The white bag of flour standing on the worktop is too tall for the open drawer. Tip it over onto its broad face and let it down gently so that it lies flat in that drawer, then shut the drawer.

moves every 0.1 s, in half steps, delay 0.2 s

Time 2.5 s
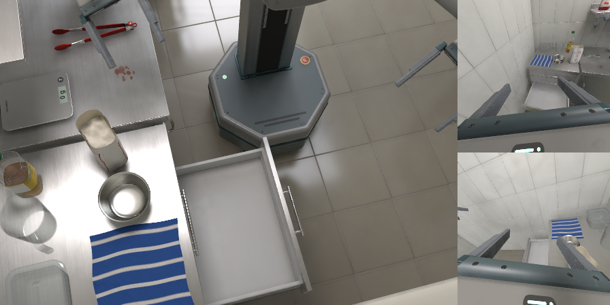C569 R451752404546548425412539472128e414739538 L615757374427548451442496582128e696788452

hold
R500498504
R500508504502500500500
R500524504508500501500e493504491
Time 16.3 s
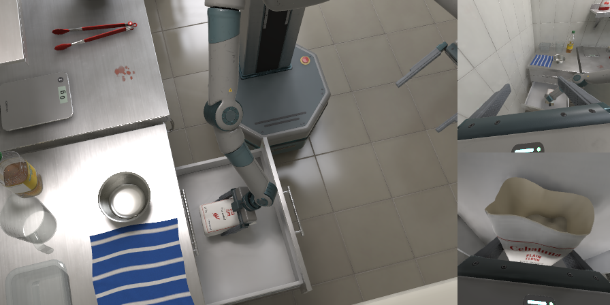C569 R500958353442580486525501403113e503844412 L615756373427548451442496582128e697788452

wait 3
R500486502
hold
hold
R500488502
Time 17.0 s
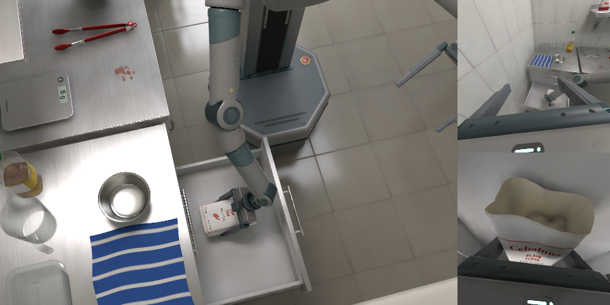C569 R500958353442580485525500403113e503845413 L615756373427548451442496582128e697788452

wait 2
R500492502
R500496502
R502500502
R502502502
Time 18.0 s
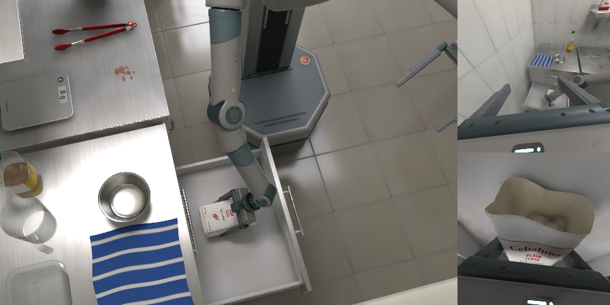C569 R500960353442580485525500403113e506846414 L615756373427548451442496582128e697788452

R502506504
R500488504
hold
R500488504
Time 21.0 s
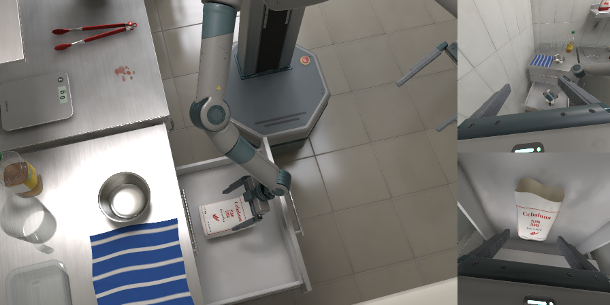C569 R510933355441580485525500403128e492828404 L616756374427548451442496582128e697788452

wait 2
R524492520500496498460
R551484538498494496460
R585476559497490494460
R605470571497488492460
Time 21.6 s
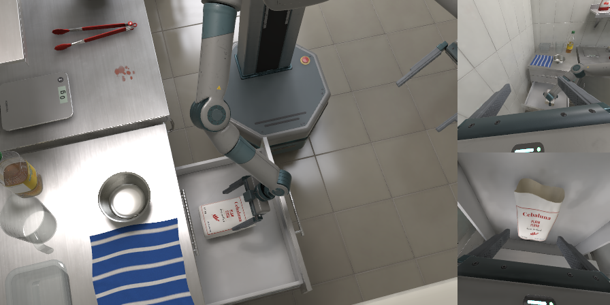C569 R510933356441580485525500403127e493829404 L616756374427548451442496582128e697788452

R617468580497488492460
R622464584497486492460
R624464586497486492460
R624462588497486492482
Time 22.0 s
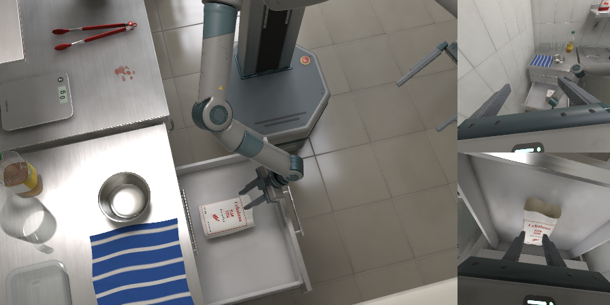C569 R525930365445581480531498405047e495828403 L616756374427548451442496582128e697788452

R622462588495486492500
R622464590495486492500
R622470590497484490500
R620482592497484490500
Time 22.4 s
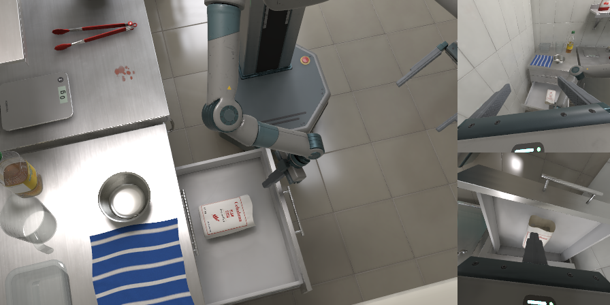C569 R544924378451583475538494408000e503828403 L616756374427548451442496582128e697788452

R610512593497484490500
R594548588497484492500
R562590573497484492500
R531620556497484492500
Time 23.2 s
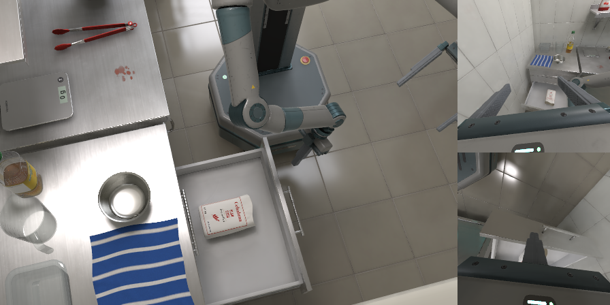C569 R571937402463586464552487416000e522840411 L616756374427548451442496582128e697788452

R423544491499490494500
R423522487
R422508483504498504500
R414502479507504511500
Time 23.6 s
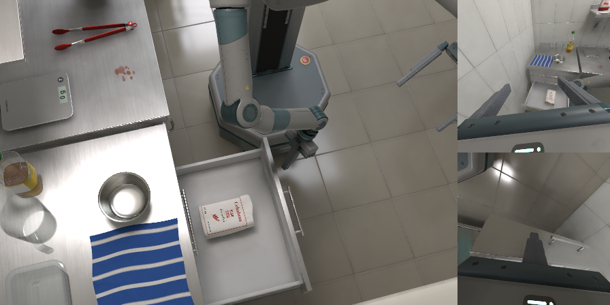C569 R562952403469586460557483419000e514846415 L616756374427548451442496582128e697788452

R393500473512508519500
R365500466514512527500
R350498463519514531500
R340498460519514532500 L494498503
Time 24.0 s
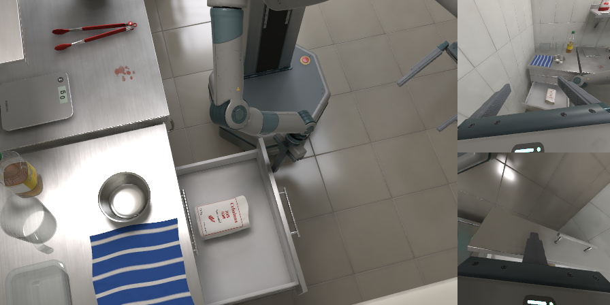C569 R551953400466587463557488419000e506844413 L616756374427548451442496581128e697788452

R338498458519516534500
R336496458519514534500
R336496458519516534500
R338496458519514534500 L498498502
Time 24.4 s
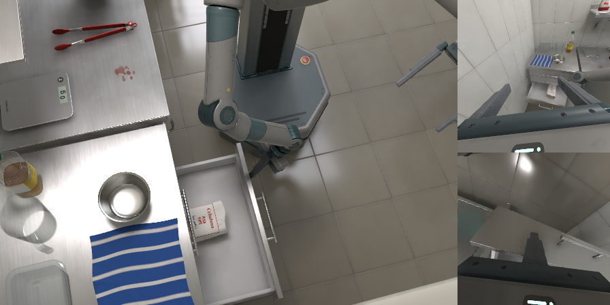C569 R528954394451583475552505415000e498841411 L616756374427548451442496582128e697788452

R336496458519516534500
R338494458519514534500
R338494458519514532500
R340494458519514532500
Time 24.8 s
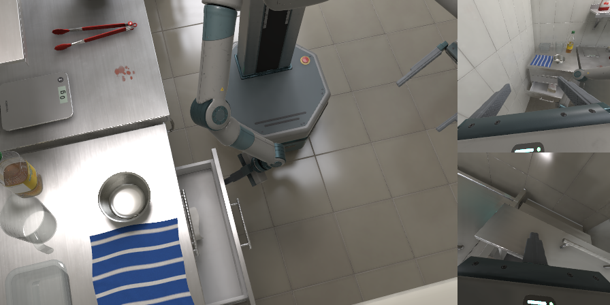C569 R504954388435575488543523412000e492840411 L616756374427548451442496582128e697788452

R350494461519514531500
R367496465516512527500
R391496471512508521500
R412496479507506515500
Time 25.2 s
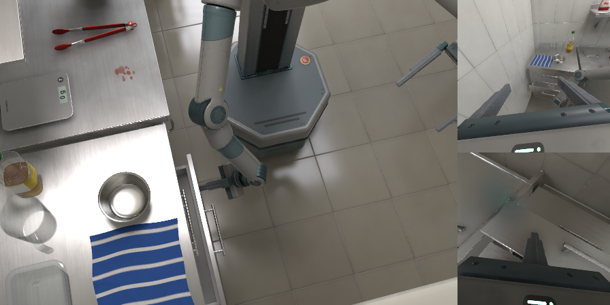C569 R479954382423563501530539413000e491843413 L616756374427548451442496582128e697788452

R435496486
R451498490
R467498493
hold
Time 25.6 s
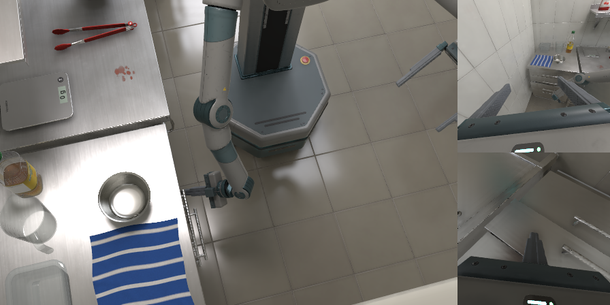C569 R464954378417555508522546414000e495848416 L616756374427548451442496582128e697788452

hold
hold
hold
R523482508500500500540
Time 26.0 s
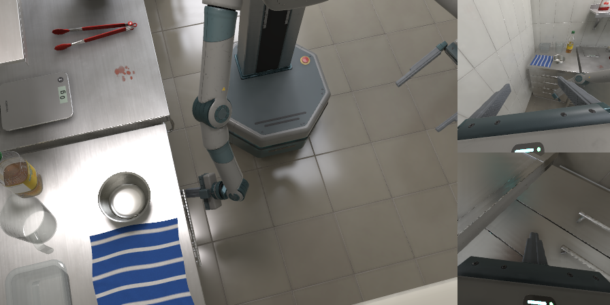C569 R460954377417555508522546414000e494848416 L615756374427548451442496582128e697788452

R543464514500500500540
R566446518500500500540
R576438522500500500540
R576440522500500500540
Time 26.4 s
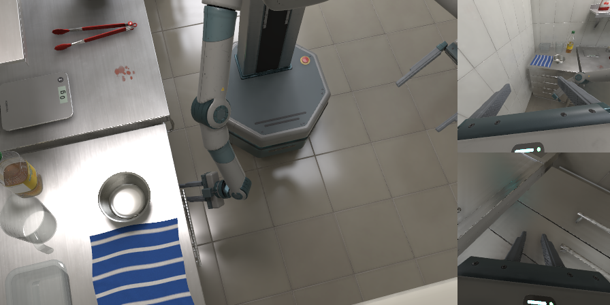C569 R464951378417555508522546414052e493846415 L615756374427548451442496582128e697788452

R566448520500500500540
R545464514502500500536
hold
hold
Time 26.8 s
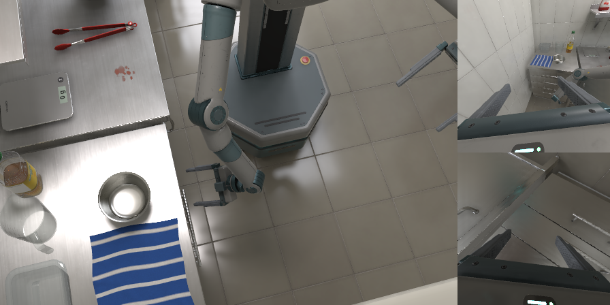C569 R475943381417555508523546414128e491839410 L616756374427548451442496582128e697788452

R502496504
hold
hold
hold
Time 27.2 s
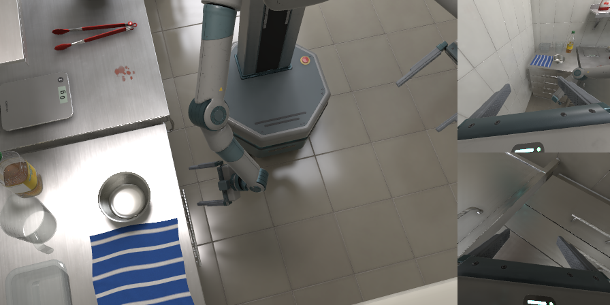C569 R477941381417555508523547415128e491838409 L616756374427548451442496582128e697788452

hold
hold
hold
hold
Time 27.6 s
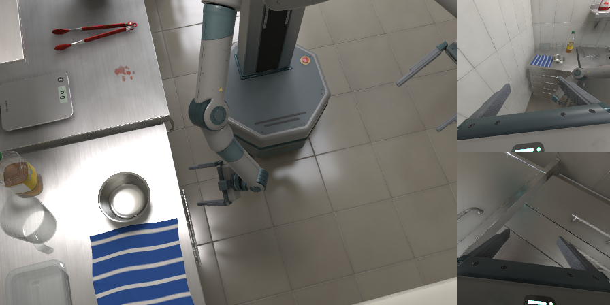C569 R477941381417555508523547415128e491838409 L616756374427548451442496582128e697788452

hold
hold
hold
hold
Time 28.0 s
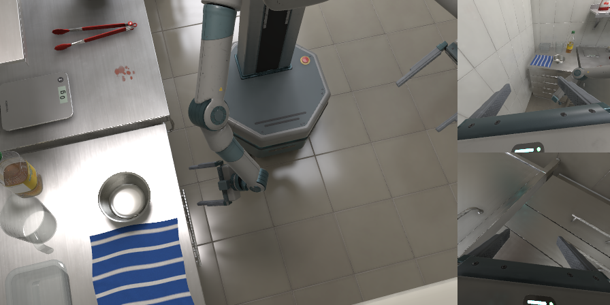C569 R477941381417555508523547415128e491838409 L616756374427548451442496582128e697788452

done
